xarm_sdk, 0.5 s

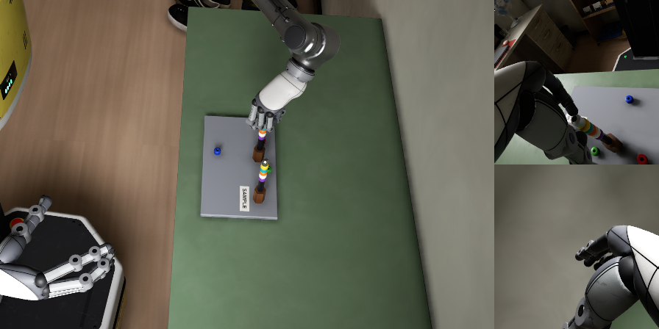R 363 -420 557, 54 84 7, 84 -54 -4, 104, tips 9 -10 133, 25 112 135, 7 113 135, -11 113 131. L 620 156 151, 0 0 -100, 66 75 0, 12, tips 16 -31 122, 18 -71 124, 7 -47 80, -11 -44 71. Base. Camera 585 -930 1444, 0 60 -80, 99 11 9
right.set_servo_cartesian([362.8, -420.1, 557.0, -28.4, -85.2, -94.6])
right.set_gripper_position(850)
right.move_thumb(8.8, -10.0, 133.1)
right.move_index(24.9, 112.2, 134.9)
right.move_middle(6.5, 112.7, 135.3)
right.move_ring(-11.4, 113.1, 131.3)
left.set_servo_cartesian([619.9, 156.4, 150.9, 179.9, -0.3, 138.7])
left.set_gripper_position(101)
left.move_thumb(16.4, -30.6, 122.0)
left.move_index(17.7, -71.3, 123.6)
left.move_middle(7.0, -46.9, 79.7)
left.move_ring(-10.7, -43.6, 71.4)
base.move(0.0, 0.0, 0.0)

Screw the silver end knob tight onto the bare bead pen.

right.set_servo_cartesian([361.6, -417.7, 558.0, -27.1, -85.3, -95.9])
left.set_servo_cartesian([617.7, 161.1, 150.2, 179.8, 0.4, 195.2])
left.set_gripper_position(98)
left.move_thumb(16.1, -30.7, 122.0)
left.move_index(17.8, -71.2, 123.6)
left.move_middle(6.9, -47.0, 79.9)
left.move_ring(-10.7, -43.6, 71.5)
base.move(0.1, -0.2, 0.0)
